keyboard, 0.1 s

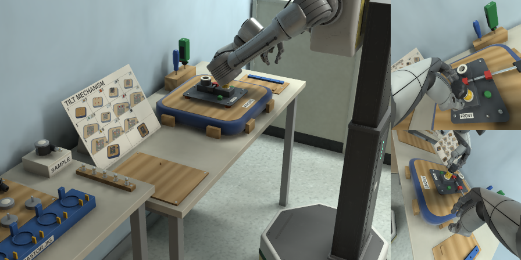R 348 936 2391, -1 100 -1, -98 -1 -19, 26, tips 15 29 134, 26 72 136, 7 72 135, -11 43 71. L 128 926 2243, 1 100 1, 98 -1 -21, 56, tips 13 -15 134, 25 -87 136, 7 -87 136, -11 -44 71. Base. Camera 1116, 0 48 88, 100 0 0

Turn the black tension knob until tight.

L> q1 x1
